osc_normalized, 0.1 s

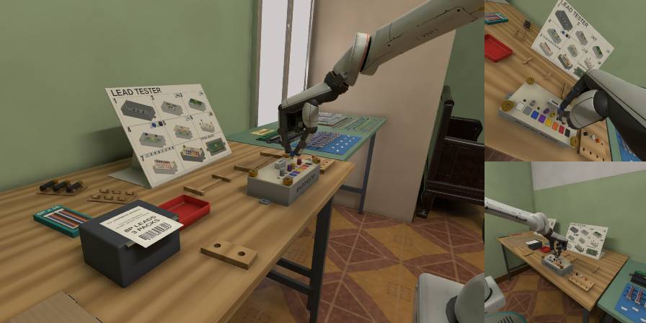R 527 -218 113, 7 -1 -100, 100 -4 7, 0, tips 21 51 176, 23 79 178, 9 64 90, -15 61 80, -31 59 72. Base. Camera 255 513 317, 49 -82 -31, -85 -52 2

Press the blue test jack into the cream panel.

[-0.003, 0.093, -0.011, 0.000, 0.000, 0.000, 1.00, 0.000, 0.000, 0.000, 0.000, 0.000, 0.000, 0.000, 0.000, 0.000, 0.000, 0.000, 0.000, 0.000, 0.000, 0.000, 0.000, 0.000, 0.000]
